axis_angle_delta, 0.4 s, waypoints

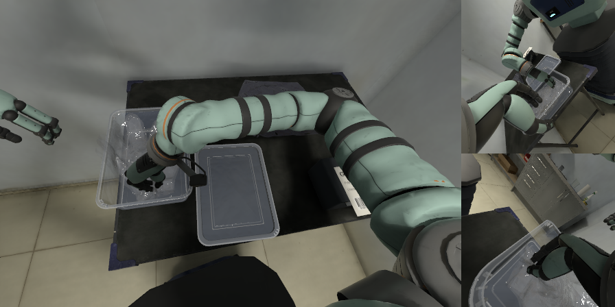R 407 48 36, 1 0 -100, 4 100 0, 1, tips 13 29 105, 18 42 105, 3 42 105. L 483 192 173, 0 0 -100, 26 96 0, 36, tips 13 -15 104, 17 -64 105, 4 -64 105. Base. Head -20 44. Camera 218 -27 462, 44 -25 -86, -33 -94 10

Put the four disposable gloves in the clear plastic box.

right position: -0.7 0.1 -1.3; rotation: 0.58 -0.11 0.80 0.1; gripper: 0.0; thumb: 0.1 0.7 -0.2; index: 0.0 -0.3 -0.1; middle: 0.0 -0.2 -0.1
left position: 0.0 0.0 0.0; gripper: 3.6; thumb: 0.0 0.1 0.0; middle: 0.0 -0.1 0.0
base: 0.0 0.0 0.0
